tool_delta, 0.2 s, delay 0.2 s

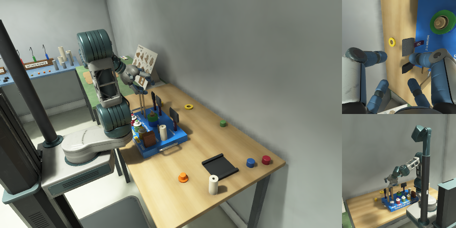R -170 442 1003, 60 74 31, -79 48 38, 65, tips 0 -45 157, 40 0 157, 0 40 157, -45 0 157. Base. Camera 676, -4 53 85, 100 8 0

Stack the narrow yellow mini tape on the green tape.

R464467584479521509503t500501500i503500500m500503500r501500500 B500500500
